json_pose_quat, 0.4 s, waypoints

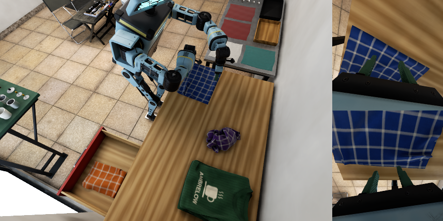R 369 -34 881, -3 -1 -100, 22 -97 0, 51. L 586 2 890, 0 -1 -100, 22 -98 1, 62. Base. Camera 616 -915 1852, -24 45 -86, 92 38 -5
{"right": {"position": [0.369, -0.034, 0.881], "rotation": [0.001, 0.994, 0.113, -0.014], "gripper": 0.051}, "left": {"position": [0.586, 0.002, 0.890], "rotation": [0.005, 0.994, 0.111, -0.001], "gripper": 0.062}, "base": [0.000, 0.000, 0.000]}

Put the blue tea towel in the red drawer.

{"right": {"position": [0.358, -0.015, 0.872], "rotation": [-0.001, 1.000, -0.024, -0.016]}, "left": {"position": [0.587, -0.029, 0.878], "rotation": [0.004, 1.000, -0.025, 0.001]}}
